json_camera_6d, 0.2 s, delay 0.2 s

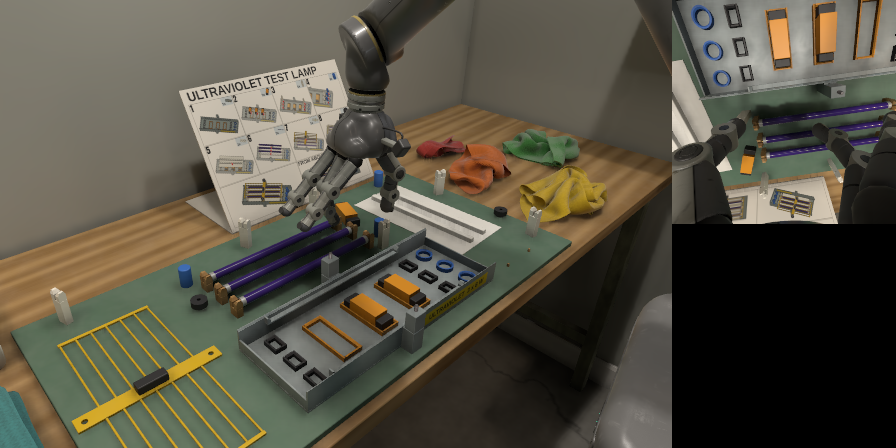R 39 -28 917, -5 89 45, -84 21 -50, 91, tips 0 -65 176, 30 124 157, 0 50 178, -30 125 157. Base. Camera 565, 1 -86 -50
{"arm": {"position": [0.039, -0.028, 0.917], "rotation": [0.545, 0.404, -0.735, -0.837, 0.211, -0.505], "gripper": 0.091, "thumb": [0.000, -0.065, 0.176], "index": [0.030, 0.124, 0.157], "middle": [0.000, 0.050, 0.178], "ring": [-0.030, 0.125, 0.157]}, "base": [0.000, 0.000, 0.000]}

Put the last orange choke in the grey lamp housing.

{"arm": {"position": [0.029, -0.082, 1.014], "rotation": [0.431, 0.448, -0.783, -0.900, 0.159, -0.405], "gripper": 0.061, "thumb": [0.000, -0.050, 0.176], "index": [0.030, 0.125, 0.157], "middle": [0.000, 0.034, 0.178], "ring": [-0.030, 0.124, 0.157]}, "base": [0.000, 0.000, 0.000]}
